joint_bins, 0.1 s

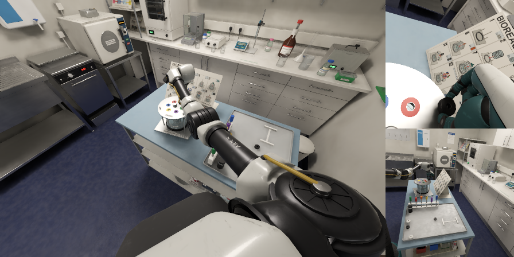R joints 63 2 37 -1 -64 4, 727 -257 187, -1 1 -100, 100 -8 -1, 12, tips 15 29 124, 15 67 125, 6 45 62, -10 43 56, -22 42 51. Torso joints 449. Base. Head -25 50. Camera 64 -36 688, 58 -27 -77, -42 -91 0

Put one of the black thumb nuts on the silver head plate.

128 128 127 128 129 128 0 128 128 128 128 128 128 128 128 128 128 128 128 128 128 128 128 128 128 128 128 128
